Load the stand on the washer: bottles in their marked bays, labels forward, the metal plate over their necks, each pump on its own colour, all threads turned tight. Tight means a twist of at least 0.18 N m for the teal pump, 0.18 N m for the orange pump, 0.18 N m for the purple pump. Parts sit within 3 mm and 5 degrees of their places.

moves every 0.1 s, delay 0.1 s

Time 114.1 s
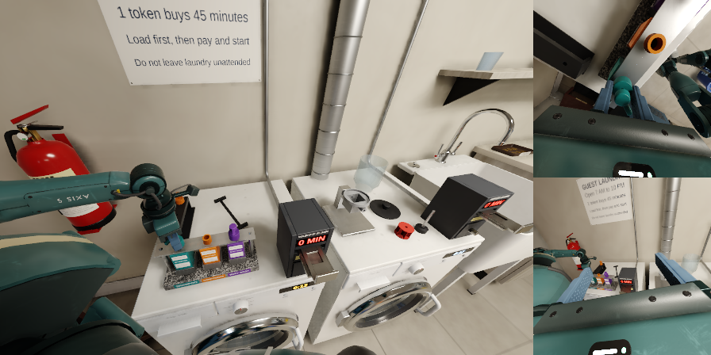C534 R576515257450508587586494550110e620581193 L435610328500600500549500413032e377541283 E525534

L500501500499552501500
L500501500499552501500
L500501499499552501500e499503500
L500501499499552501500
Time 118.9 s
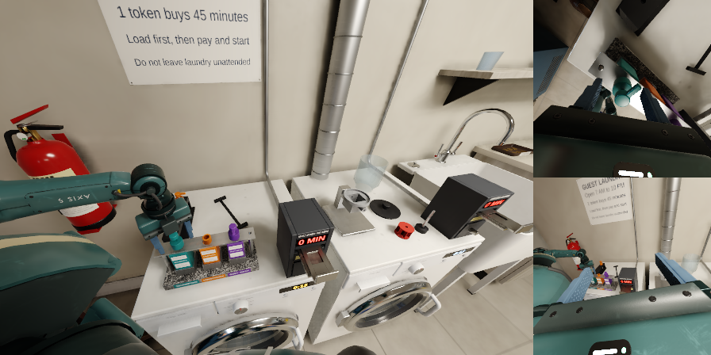C534 R576515257450508587586494550110e620581192 L435610328500600500575500566068e377541284 E525534

L500500500500500500460
L500500500500500500460
L500500500500500500465
hold
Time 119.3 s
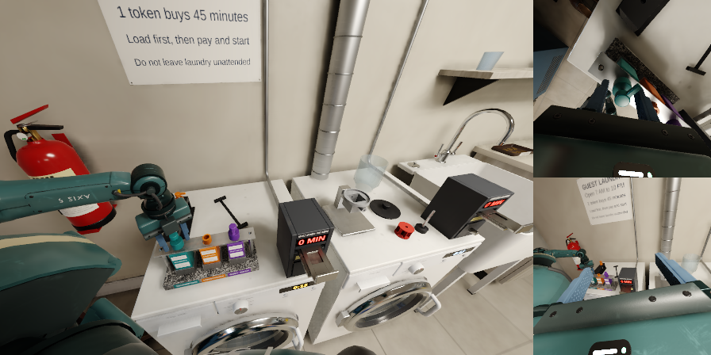C534 R576515257450508587586494550110e620581192 L435610328500600500575500566041e377541284 E525534

hold
hold
hold
hold
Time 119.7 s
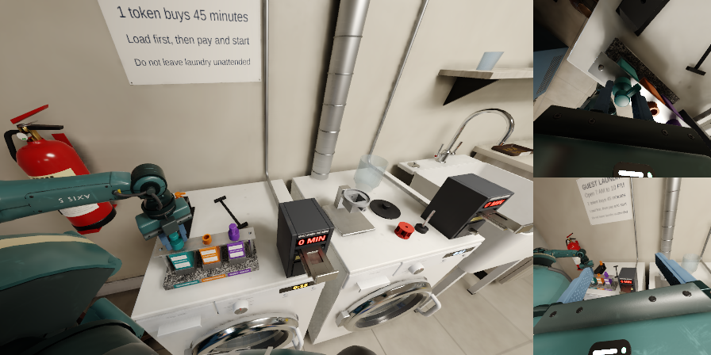C534 R576515257450508587586494550110e620581192 L435610328500600500575500566032e377541284 E525534

hold
L500500500500523500500
L500500500500546500500
L500500500499554500500
L501500500499555501500
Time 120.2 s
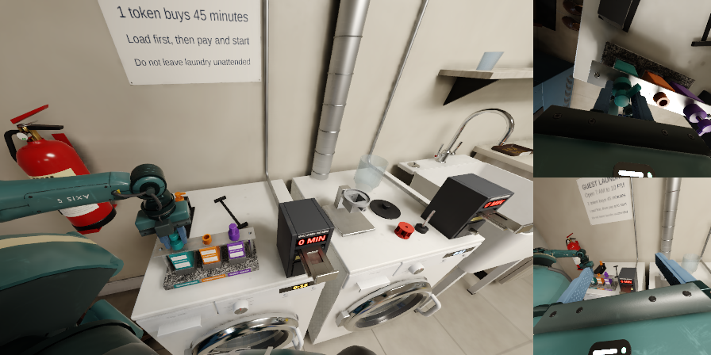C534 R576515257450508587586494550110e620581192 L435610328500600501596500528032e377541283 E525534

Re499500500 L501500500499555501500e500503500
L500500499499555500500
L500500500499554500500
L500500500499555501500
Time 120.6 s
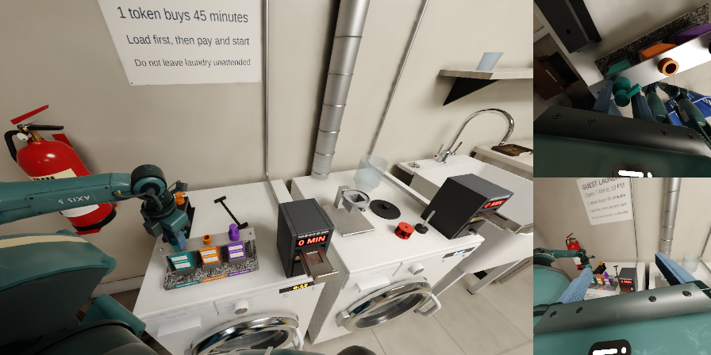C534 R576515257450508587586494550110e620581192 L435611328500600501586500449032e377542283 E525534

L500500500499555501500
L500500499499555501500
L500500499500555501500
L500500499500555501500
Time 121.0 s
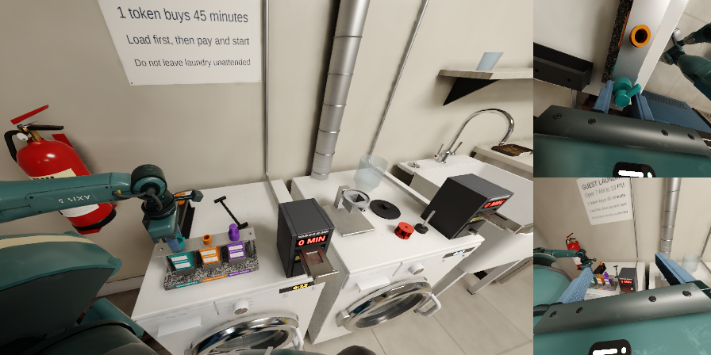C534 R576515257450508587586494550110e620581192 L436611328500600501521500402032e377541284 E525534

L500501500499554501500e500502501
L500501500499555501500
L500501499499555501500
L499501499499555501500
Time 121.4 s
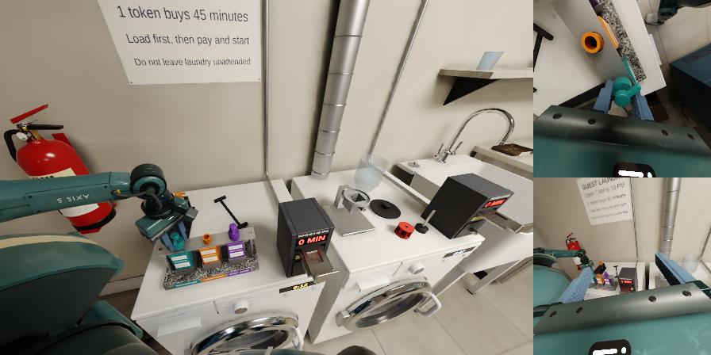C534 R576515257450508587586494550110e620581192 L436610328500600501443501418032e377541283 E525534

L499501499499555501500
L499501499499554501500
L499501500499554502500
Re499500500 L499501500499553502500e500503501
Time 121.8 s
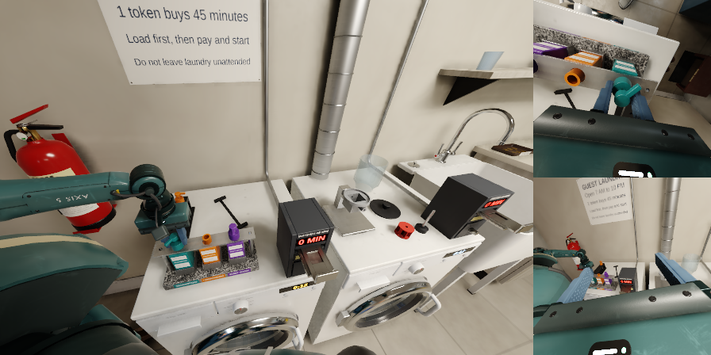C534 R576515257450508587586494550110e620581192 L435610328501600501401501485032e377540283 E525534

L499501500500543501500
L499501500500532501500
L499500500500520501500
L500500500500511501536
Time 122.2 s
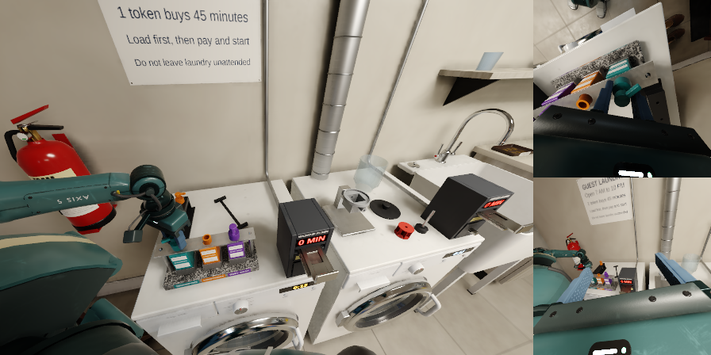C534 R576515257450508587586494550110e620581192 L435611328501600500409501542032e377541283 E525534

L500500500500505501500
L500500500
hold
hold
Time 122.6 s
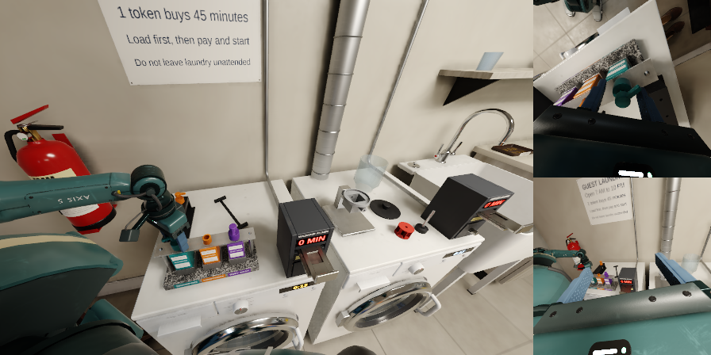C534 R576515257450508587586494550110e620581192 L435611328500600500412500548054e377541283 E525534

hold
L500500500500497500500
L500500500500479500500
L500500500501459500500
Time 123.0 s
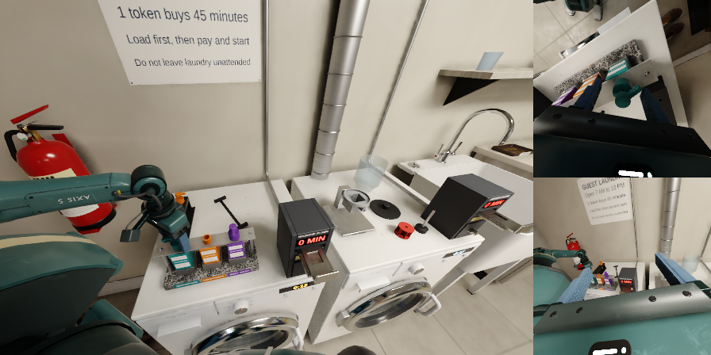C534 R576515257450508587586494550110e620581192 L435611328500600500410500543068e377541284 E525534

L500500500501450500500
L500500500501448500500
L500500500501448499500
L500500500501449499500
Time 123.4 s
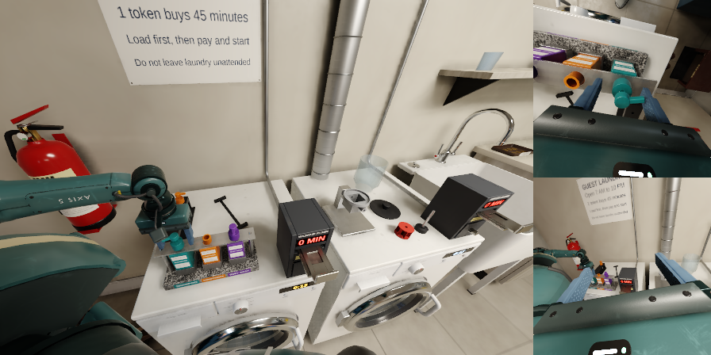C534 R576515257450508587586494550110e620581192 L435611328499600500402500480068e377541284 E525534

L500500500500449499500e499503500
L500500500500448499500
L500500501501448500500
L500500500501449500500
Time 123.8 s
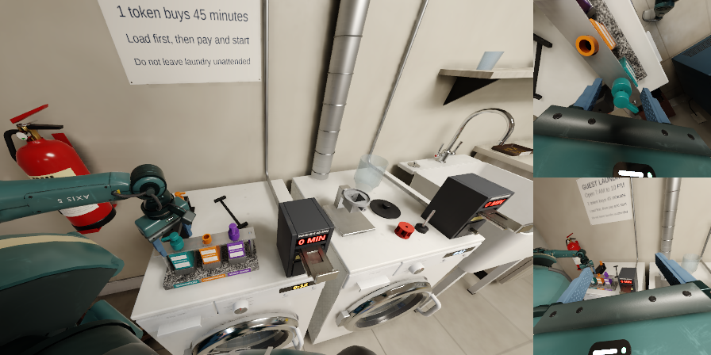C534 R576514257450508587586494550110e620581192 L435611328500600500452500412068e377541283 E525534

L501500500500449499500
L500500500500448499500
L500500500501448500500
L500500500501448500500
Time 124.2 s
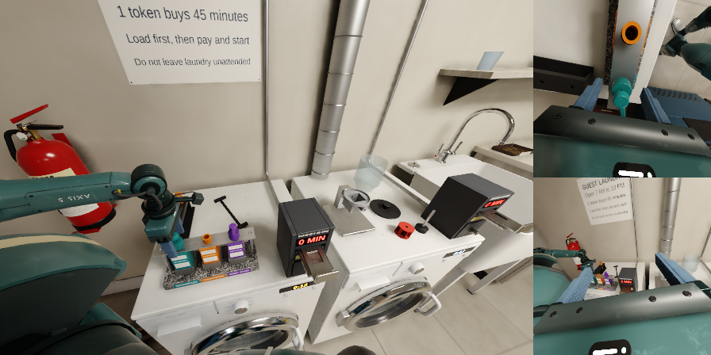C534 R576514257450508587586494550110e620581192 L435611328500600500527500404068e377541284 E525534

L500500500501449499500e499503500
L500500500501449499500
L500500500501448500500
L500500500500448500500
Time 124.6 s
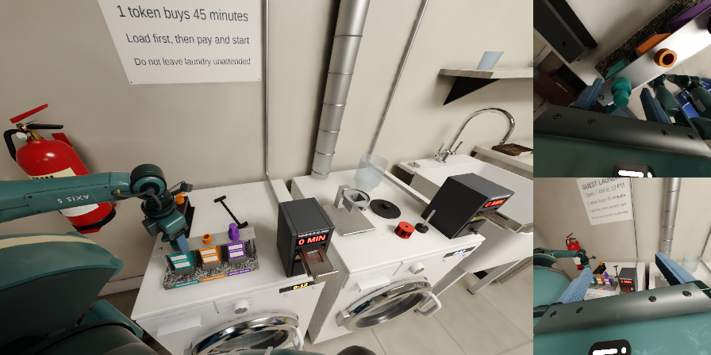C534 R576514257450508587586494550110e620581192 L435610328500600501587500450068e377541283 E525534

L500500501500449499500
L499500500501449499500
L499500500501448500500
L500500500500448500500
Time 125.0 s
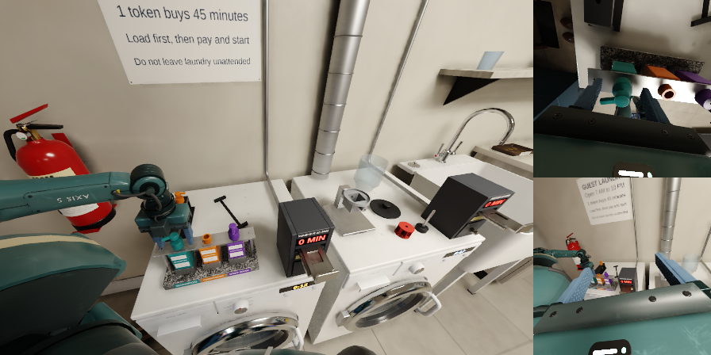C534 R576514257450508587586494550110e620580192 L435610328500600500599500515068e377541283 E525534

Re499500500 L500500500500448499500e500503500
L500500500501449499500
L500500500501449500500
L500501499500450500500
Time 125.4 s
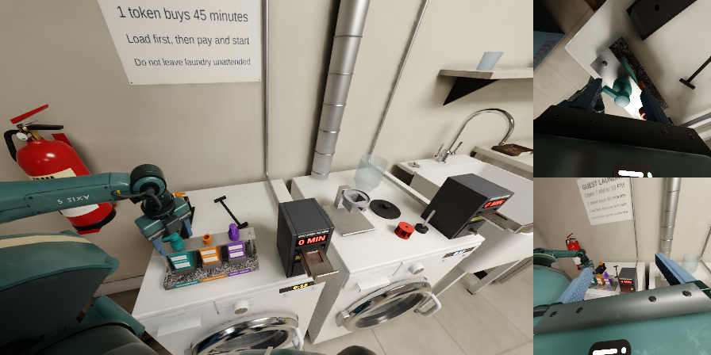C534 R576515257450508587586494550110e620581192 L435611328500600501552499585068e377542283 E525534

L500500500500458500500
L500499500501470500500
L500500500501484500500
L500500500500495500500
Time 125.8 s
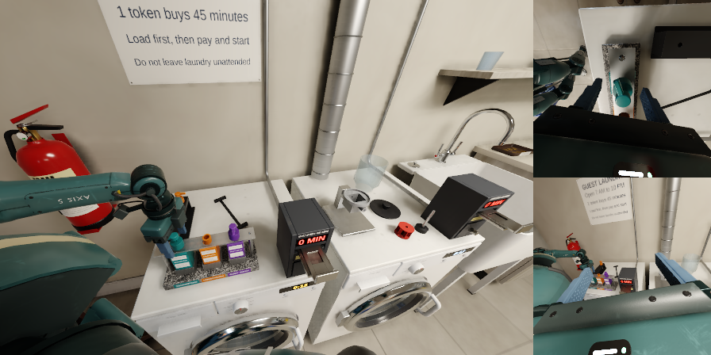C534 R576515257450508587586494550110e620581192 L435611328500600501500499600068e377541284 E525534

hold
L500500500500500500460
L500500500500500500460
L500500500500500500460
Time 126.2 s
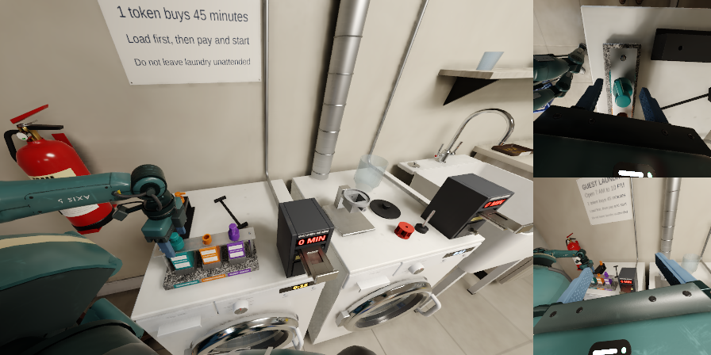C534 R576515257450508587586494550110e620581192 L435611328500600501498499600060e377541284 E525534

L500500500500500500464
hold
hold
hold
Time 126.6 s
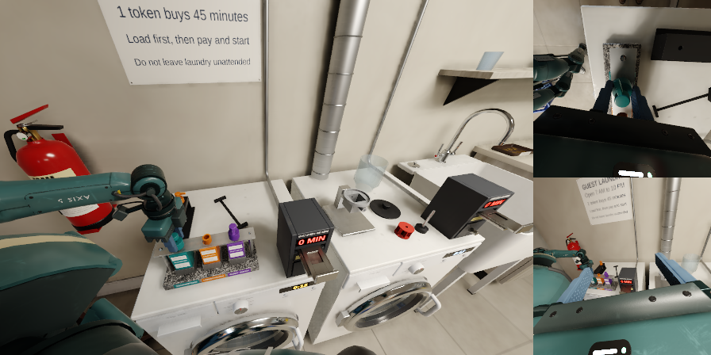C534 R576515257450508587586494550110e620581192 L435611328500600501497499600033e377541284 E525534

hold
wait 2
L500500500500522500500
L500500500499543500500
L500500500499550500500
